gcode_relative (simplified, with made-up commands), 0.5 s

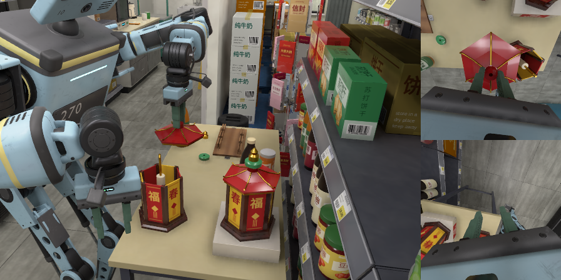R 468 -393 241, 0 0 -100, -80 -60 0, 39. L 403 74 267, 0 1 -100, -2 -100 -1, 27. Base. Camera 810 -840 701, -28 85 -44, 95 32 2

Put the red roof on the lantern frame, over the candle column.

T2 G91 G1 X-0.8 Y-26.9 Z9.6 A-0.1 B-0.3 C-1.5 S0.4
